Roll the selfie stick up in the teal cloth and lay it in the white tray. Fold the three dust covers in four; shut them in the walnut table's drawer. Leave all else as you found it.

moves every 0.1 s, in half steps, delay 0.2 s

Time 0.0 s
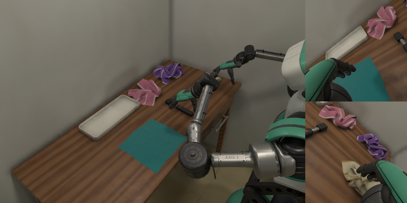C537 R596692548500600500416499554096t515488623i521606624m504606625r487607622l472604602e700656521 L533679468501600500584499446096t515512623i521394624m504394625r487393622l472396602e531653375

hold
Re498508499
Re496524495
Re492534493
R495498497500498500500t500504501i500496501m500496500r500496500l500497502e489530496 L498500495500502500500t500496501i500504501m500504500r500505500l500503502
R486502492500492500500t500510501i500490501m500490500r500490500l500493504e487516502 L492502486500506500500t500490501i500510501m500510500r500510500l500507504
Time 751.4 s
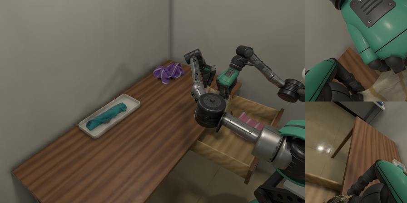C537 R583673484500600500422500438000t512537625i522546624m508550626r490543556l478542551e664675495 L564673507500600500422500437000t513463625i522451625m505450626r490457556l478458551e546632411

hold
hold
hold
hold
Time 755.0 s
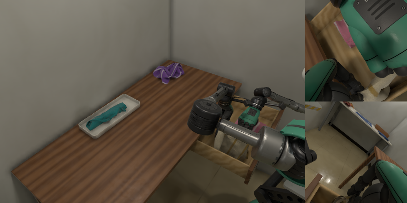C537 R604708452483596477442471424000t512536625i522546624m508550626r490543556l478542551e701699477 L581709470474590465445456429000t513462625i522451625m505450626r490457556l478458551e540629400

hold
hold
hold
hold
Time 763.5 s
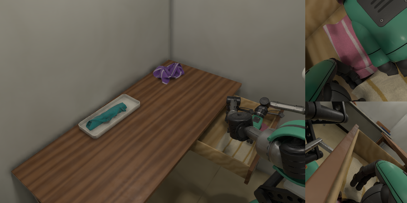C537 R630753487480595475442468425026t515527624i523567625m507567625r490541563l479539559e716696473 L606754505474591467445458428025t515473624i524434626m507433625r490459563l479461559e585669430

hold
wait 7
R501494503 L500494500
R501488503 L502490501
R501482503 L502486501
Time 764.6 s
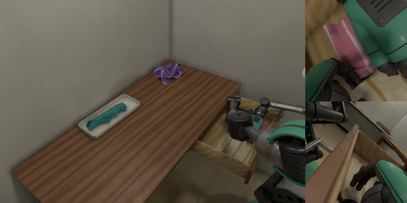C537 R630752487480595475442468425025t515527624i524567625m506567625r490540566l479539559e716696473 L606754505474591467445458428025t515473624i524433625m507433625r490459565l478461560e585669430

R502478501 L503482502
R503476502 L503478504
R503474502 L503476504
R503470504 L503476504
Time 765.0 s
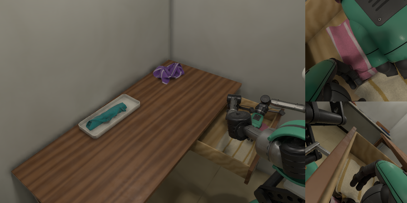C537 R630748487480595475442468425025t515527624i524567625m506567625r490540566l479539559e717696473 L607750506474591467445458428025t515473624i524433625m507433625r490459565l478461560e583668430

R502464505501502498500 L503474502
R503452504505502496500 L501468498502500497500
R502438501509504492500 L496462495506500494500
R502426501513506489500 L492450489511498492500
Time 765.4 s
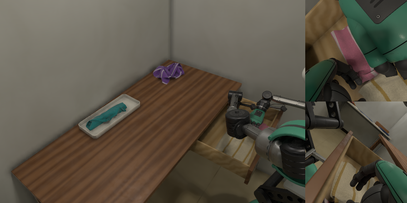C537 R631741488481595476441469425025t515527624i524567625m506567625r490540566l479539559e719694474 L607745506474591467445458428025t515473624i524433625m507433625r490459565l478461560e582666430

R501420503513508489500 L489438482514498492500
R499422506511510488500 L485432478516498488500e420476459
R499430511510514490500 L484430475517496486500
R496444519507520492500 L480434470516496488500
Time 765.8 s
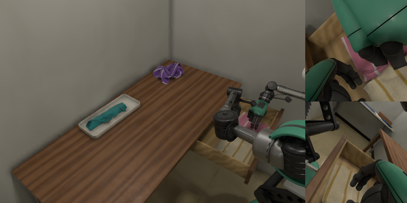C537 R632725489488598486436481426025t515527624i524567625m506567625r490540566l479539559e723688478 L605733504480595475443468424025t515473624i524433625m507433625r490459565l478461560e568663425

R495456525505526496500 L475440467515494490500
R495464529505530496500 L465448464512492491500
R494468531502532497500 L456456459509492492500
R491468532502532497500 L449464455508490493500
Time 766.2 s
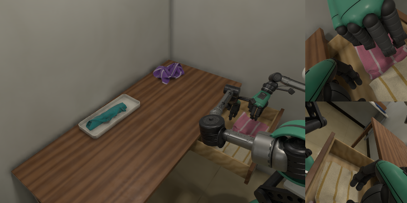C537 R631714494492599492423489437025t515527624i524567625m506567625r490540566l479539559e725684481 L601720498489599487445483418025t515473624i524433625m507433625r490459565l478461560e552659414

R492470530502532497500 L448468454510488494500e452486430
R494468531502532497500 L446468453510488494500
R494468531502532497500 L444468452507488495500
R493470533504532497500 L446468453507488495500
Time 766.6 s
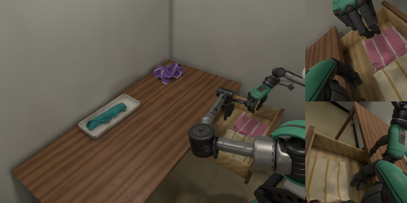C537 R630707501493600495410492457025t515527624i524567625m506567625r490540566l479539559e726681483 L590712489495600494451492413025t515473624i524433625m507433625r490459565l478461560e541657399

R494474531504532497500 L446470453508490493500
R496480532502532497500 L446470453508490493500
R498486531501532498500 L446468453509488496500
R500492532501532498500 L446468453509488496500
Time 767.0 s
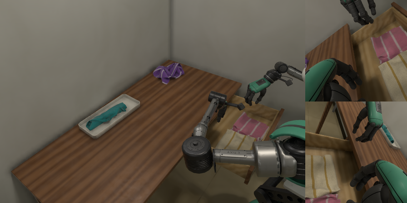C537 R628700509495600499402495483025t515527624i524567625m506567625r490540566l479539559e727678485 L576704478500600502459502409025t515473624i524433625m507433625r490459565l478461560e533654378

R501494531499532497500 L447472452509488496500e493480418
R501496531499532497500 L445476451512486495500e500478415
R500496532501532498500 L443480450512484495500
R500496532502532497500 L443482450514482496500
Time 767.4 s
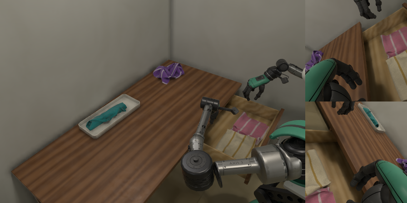C537 R628699515496600499400496504025t515527624i524567625m506567625r490540566l479539559e727678485 L566698469502600509467509406025t515473624i524433625m507433625r490459565l478461560e531652364

R501496531502532497500 L443484450515480497500
R501496531501532498500 L443484450515480497500
R501496531499532497500 L444484448513482498500
R501496531499532497500 L446486449513482498500
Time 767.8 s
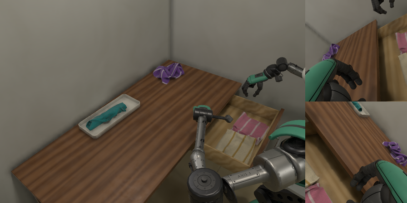C537 R629698522498600500404498528025t515527624i524567625m506567625r490540566l479539559e727677486 L553694459503598521481521404025t515473624i524433625m507433625r490459565l478461560e534648345

R501496531501532498500 L449488453514482496500
R501496526501528498500 L457490462513486498500
R502496522501520498500 L467490470510490499500
R501498514501512498500 L480494482505492498500
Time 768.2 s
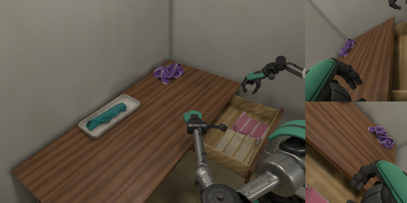C537 R629698529499600500414499551025t515527624i524567625m506567625r490540566l479539559e725677487 L542691449501595531495531405025t515473624i524433625m507433625r490459565l478461560e540642329

R501500507500508500500 L491498492
R499500502 L497500498
hold
hold
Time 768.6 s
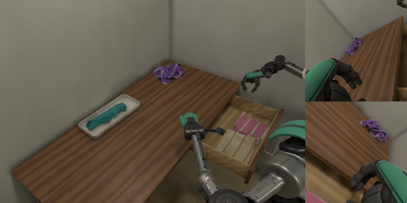C537 R629697531500600500419500558025t515527624i524567625m506567625r490540566l479539559e723678488 L538690446500594534499534406025t515473624i524433625m507433625r490459565l478461560e543640324

hold
B500503502
B500511510
B500523521
B499535531
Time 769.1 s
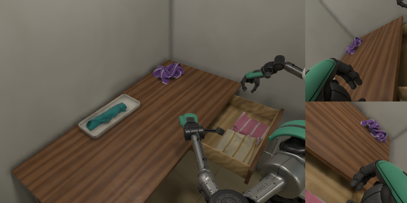C537 R628698531499600500418500558025t515527624i524567625m506567625r490540566l479539559e722678488 L537690445500594534500534406025t515473624i524433625m507433625r490459565l478461560e543640323

B498544538
B498550543
B498553546
B498552546
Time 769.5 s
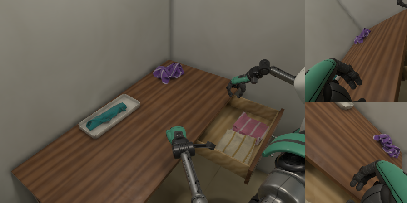C537 R602698516500600500413500549025t515527624i524567625m506567625r490540566l479539559e704678484 L520690422497594534509534406025t515473624i524433625m507433625r490459565l478461560e539640305

B498548543
B498542537
B499533529
B500521519
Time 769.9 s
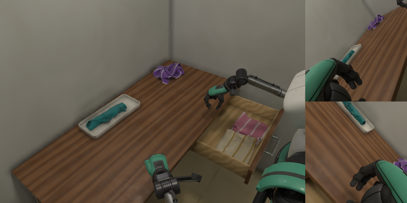C537 R569697493500600500407500537025t515527624i524567625m506567625r490540566l479539559e674678474 L501690388492594533522534409025t515473624i524433625m507433625r490459565l478461560e536640274

B500509508
B502501501
B507499499
B514500500
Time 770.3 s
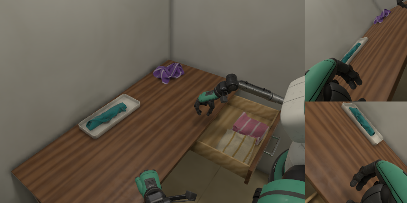C537 R559697483500600500406500533025t515527624i524567625m506567625r490540566l479539559e661678469 L495690375491594533526534410025t515473624i524433625m507433625r490459565l478461560e536640260

B520501500
B525501500
B529500500
B532500500
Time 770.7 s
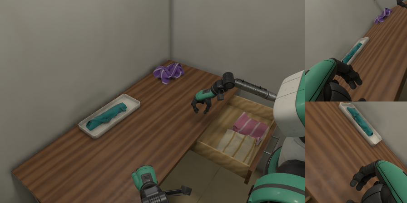C537 R554697487500600500406500533025t515527624i524567625m506567625r490540566l479539559e657678472 L490690379491594533526534410025t515473624i524433625m507433625r490459565l478461560e531640264

B535500499
B539500499
B541500500
B542500500
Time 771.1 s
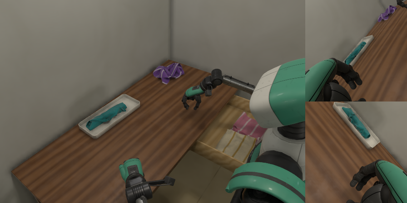C537 R542697496500600500406500533025t515527624i524567625m506567625r490540566l479539559e646678479 L478690388491594533526534410025t515473624i524433625m507433625r490459565l478461560e519640271

B542500500
B542500499
B540500499
B538500500
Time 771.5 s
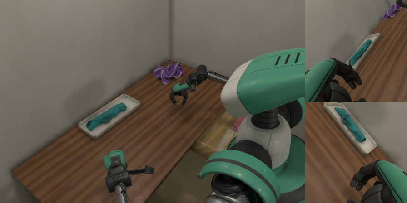C537 R525697507500600500406500533025t515527624i524567625m506567625r490540566l479539559e627678492 L461690400491594533526534410025t515473624i524433625m507433625r490459565l478461560e500640284

B535500500
B531500500
B527500500
B523500500
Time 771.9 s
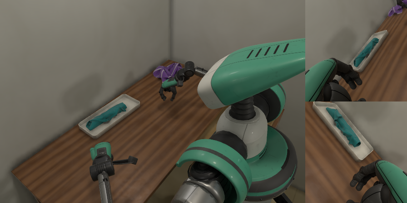C537 R513698515500600500406500533025t515527624i524567625m506567625r490540566l479539559e617678499 L449690408491594533526534410025t515473624i524433625m507433625r490459565l478461560e490640291

B517500499
B511500500
B506500500
hold
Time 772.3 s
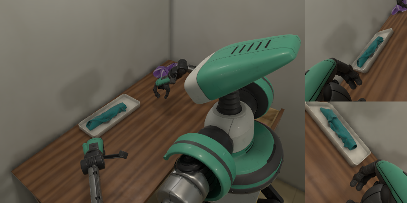C537 R506698521500600500406500533025t515527624i524567625m506567625r490540566l479539559e609678505 L441690413491594533526534409025t515473624i524433625m507433625r490459565l478461560e482640297

hold
hold
hold
R501500503t500499500i500501500m500501500
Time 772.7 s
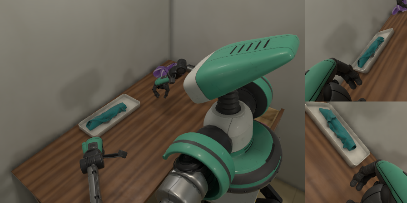C537 R505697521500600500406500533025t515527624i524567625m506567625r490540566l479539559e607678505 L441690413491594533525534410025t515473624i524433625m507433625r490459565l478461560e480640298

R504500518500506500500t500496500i500504500m500503500
R507502536500514500500
R510504556502522501500
R513506571502526501500m500501500
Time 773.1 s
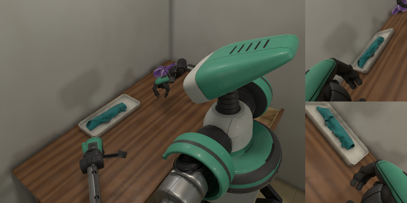C537 R506697523500600500407500536029t515525624i524569625m506569625r490540566l479539559e608678505 L441690413491594533526534410025t515473624i524433625m507433625r490459565l478461560e480640298

R515506580502530501500
R516504585503532502500
R515506587503532502500
R515506587503532502500
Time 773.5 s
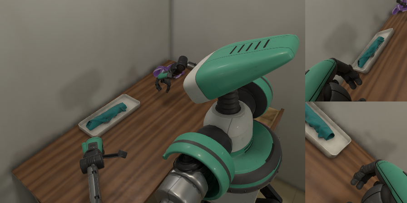C537 R509699539499600501416499555032t515523624i524570625m506570625r490540566l479539559e608677506 L441690413491594533526534410025t515473624i524433625m507433625r490459565l478461560e480640298

R515506584503532502500
R515506584502532501500
R515506584502532501500
R514508586502532501500
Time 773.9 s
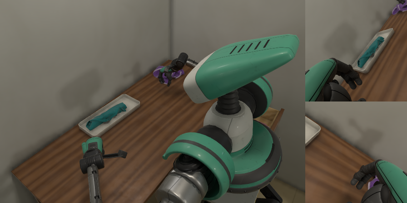C537 R512700558498600503432497573032t515523624i524570625m506570625r490540566l479539559e605677507 L441690413491594533526534410025t515473624i524433625m507433625r490459565l478461560e480640298

R513514583502530501500
R509520581500528500500
R506524579498526499500
R504528578499524497500
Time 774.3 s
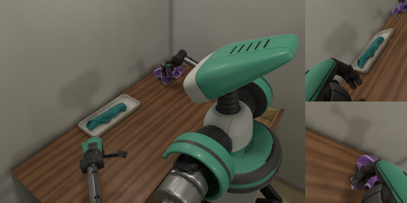C537 R515703577498600503450497587032t515523624i524570625m506570625r490540566l479539559e598676508 L441690413491594533526534410025t515473624i524433625m507433625r490459565l478461560e480640298

R503526568497520496500
R504520555498516499500
R502512533500510500500
R502506517501506498500
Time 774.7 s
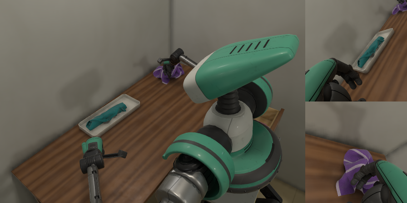C537 R517709593500600500466500594032t515523624i524570625m506570625r490540566l479539559e586674510 L441690413491594533526534410025t515473624i524433625m507433625r490459565l478461560e480640298

hold
hold
hold
R498504499502504501500t500501500
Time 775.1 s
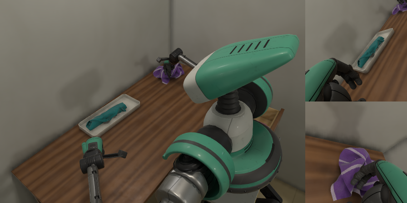C537 R517710596500600500470500595032t515523624i524570625m506570625r490540566l479539559e581672511 L441690413491594533526534410025t515473624i524433625m507433625r490459565l478461560e480640298

R496510495500508500500t501508499i500497499m500497499r500500499
R493516492500512500500t500502500i500498500m500498500r500499500
R493520492500516500500t500505500i500498500m500498500r500499500
R493522492500518500500t501513497i499493499m500493498r500500498l500501498
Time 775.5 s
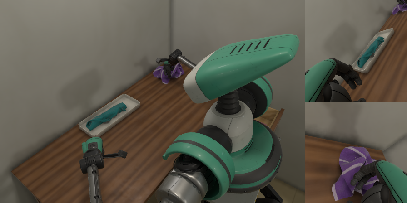C537 R516712596500600500473500596027t515527624i524569625m506569625r490540566l479539559e581673511 L441690413491594533526534410025t515473624i524433625m507433625r490459565l478461560e480640298

R493522492500516500500t500499500i500501500m500499500r500501500l501500500
R494522494500514500500i500501501l500500501
R496522495500512500500
R496518500r500500501
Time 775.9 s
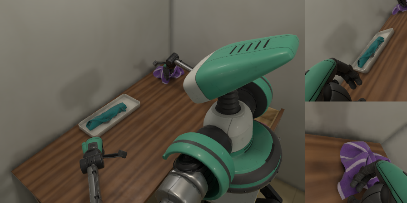C537 R515717594500600500486500599019t516532623i523566625m506565624r490540565l479539559e579675509 L441690413491594533526534410025t515473624i524433625m507433625r490459565l478461560e480640298

R498518503i500499500
R501514507
R500510509
R499506513
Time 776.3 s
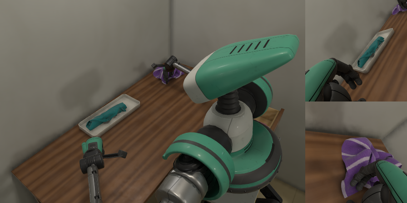C537 R514721594500600500490500599026t515527624i523568626m506567625r490540566l478539560e576676508 L441690413491594533526534410025t515473624i524433625m507433625r490459565l478461560e480640298

R498502515
R498500515
R498500515
R499502511
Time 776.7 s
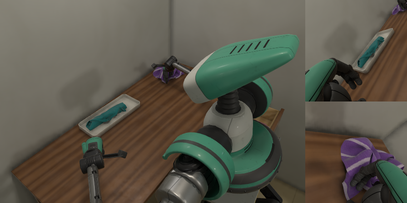C537 R514722597500600500490500599026t515527624i523567626m506567625r490540566l478539560e574674509 L441690413491594533526534410025t515473624i524433625m507433625r490459565l478461560e480640298

R499500506
hold
hold
hold
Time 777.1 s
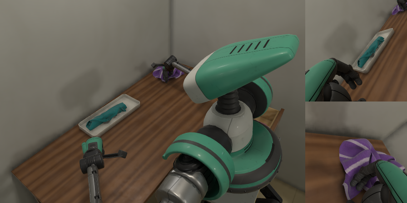C537 R514723599500600500490500599026t515527624i523567626m506567625r490540566l478539560e571672509 L441690413491594533526534410025t515473624i524433625m507433625r490459565l478461560e480640298

R500500500
R500504500
R500506500
R500506500
R500506500
R501506498
